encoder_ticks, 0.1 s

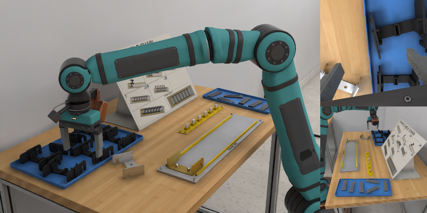R joints -58 14 85 0 81 124, 459 626 933, 0 -1 -100, 92 40 -1, 101. Camera -521 1189 1504, 70 -61 -37, -67 -75 -2
1394,2212,3015,2048,2967,3461,101

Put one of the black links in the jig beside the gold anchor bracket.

1399,2269,2946,2046,2977,3442,101
